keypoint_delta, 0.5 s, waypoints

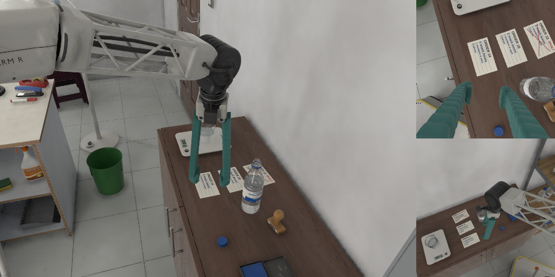R 20 670 710, 0 99 14, 99 2 -12, 65. Camera 829, 1 59 81, 100 -2 0

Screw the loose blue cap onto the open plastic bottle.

R540552397514503431480501503
